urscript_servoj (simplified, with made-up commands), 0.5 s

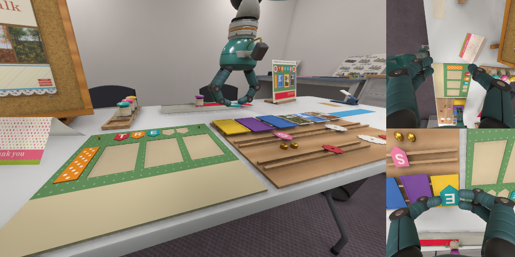R joints 110 74 -80 111 97 -82 -29, 487 -209 845, -1 1 -100, 0 100 1, 28, tips 0 -24 129, 12 21 130, -12 21 130. L joints 154 97 -98 118 -60 100 52, 399 294 1045, 1 0 -100, 100 0 1, 67, tips 0 43 146, 12 -41 146, -12 -41 146. Torso joints 372. Base. Head -14 24. Camera 183 -23 929, 89 -23 -41, -25 -97 0
right: servoj([1.9268, 1.3001, -1.3957, 1.9411, 1.6893, -1.4289, -0.5070])
right: rq_move(199)
right: set_thumb([0.000, -0.024, 0.129])
right: set_index([0.012, 0.021, 0.130])
right: set_middle([-0.012, 0.021, 0.130])
left: servoj([2.6916, 1.6913, -1.7191, 2.0537, -1.0493, 1.7445, 0.9054])
left: rq_move(120)
left: set_thumb([0.000, 0.043, 0.146])
left: set_index([0.012, -0.041, 0.146])
left: set_middle([-0.012, -0.041, 0.146])
set_torso([0.372])
set_base([0.000, 0.000, 0.0000])
set_head([-0.2495, 0.4192])

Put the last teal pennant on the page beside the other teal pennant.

right: servoj([1.9978, 0.8778, -1.4230, 1.6509, 1.6542, -1.4336, -0.3767])
right: rq_move(205)
right: set_thumb([0.000, -0.022, 0.129])
right: set_index([0.012, 0.019, 0.130])
right: set_middle([-0.012, 0.020, 0.130])
left: servoj([2.6890, 1.6918, -1.7208, 2.0555, -1.0503, 1.7409, 0.9050])
left: rq_move(118)
left: set_index([0.012, -0.042, 0.146])
left: set_middle([-0.012, -0.042, 0.146])
set_torso([0.373])
